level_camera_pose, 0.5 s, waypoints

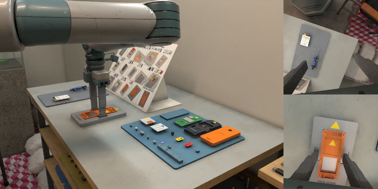R -166 377 889, 0 100 0, 55 0 -84, 65. L -454 144 1176, 0 100 0, -87 0 50, 128. Base. Camera 402, 0 33 94, 100 0 0
R458594472500600500555500416065 L387536544500600500413500550128 B500500500

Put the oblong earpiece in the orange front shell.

R459590473500600500555500416064
